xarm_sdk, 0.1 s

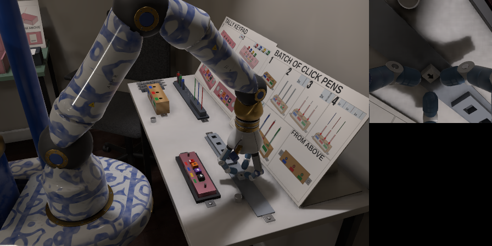R 475 97 21, -1 0 -100, -52 85 0, 24, tips 0 -20 132, 18 10 133, -17 10 132. Camera 306 -586 596, 2 86 -52, 100 -3 -2
arm.set_servo_cartesian([474.9, 96.7, 20.7, 179.8, -0.2, -148.7])
arm.set_gripper_position(146)
arm.move_thumb(0.0, -20.4, 132.3)
arm.move_index(17.7, 9.9, 132.6)
arm.move_middle(-17.4, 9.8, 132.5)

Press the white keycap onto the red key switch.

arm.set_servo_cartesian([475.0, 97.1, 20.4, 179.9, -0.1, -148.7])
arm.set_gripper_position(147)
arm.move_index(17.6, 9.7, 132.6)
arm.move_middle(-17.4, 9.8, 132.6)
